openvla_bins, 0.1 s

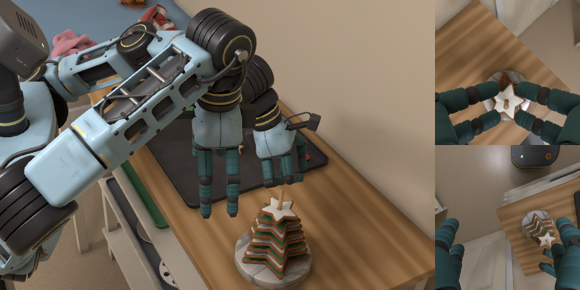R -5 47 829, -4 79 61, -12 -61 78, 112, tips 19 -66 131, 19 66 131, -19 66 131, -19 -66 131. L 144 66 1046, 42 79 44, -29 58 -76, 15, tips 19 16 109, 19 -16 109, -19 -15 109, -19 15 109. Base. Camera 912, 4 -79 -61

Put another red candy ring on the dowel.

128 128 128 128 128 128 255 128 128 128 128 128 128 128 128 128 128 128 128 117 121 136 128 128 128 51 128 128 128 128 128 128 128 128 128 128 128 128 128 128 128
